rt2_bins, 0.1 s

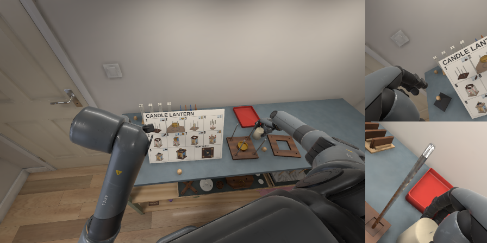R 469 -674 65, 0 0 -100, 98 -18 0, 43, tips 17 16 123, 26 76 125, 6 76 124, -15 70 121. L 436 42 395, 0 0 -100, -100 0 0, 96, tips 17 13 122, 29 -106 123, 6 -107 125, -18 -107 121. Base. Camera 123 -28 802, 61 -23 -76, -35 -94 0

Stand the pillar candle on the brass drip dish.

0 129 128 138 129 130 132 179 128 128 128 128 128 128 128 128 128 128 128 128 128 128 128 128 128 128 0 128 128 128 128 128 128 128 128 128 128 128 128 128 128 128
